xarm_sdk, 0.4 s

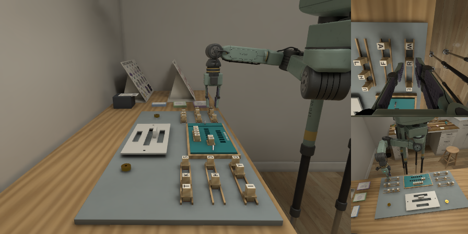R 436 -411 82, 0 1 -100, -98 21 0, 28. Base. Camera 811 582 340, -18 -94 -30, -98 19 -2
arm.set_servo_cartesian([436.5, -410.5, 81.6, 180.0, 0.4, -102.3])
arm.set_gripper_position(201)
base.move(0.0, 0.0, 0.0)

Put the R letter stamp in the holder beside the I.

arm.set_servo_cartesian([436.5, -411.4, 77.4, 180.0, 0.1, -102.4])
base.move(-0.2, 0.1, 0.0)
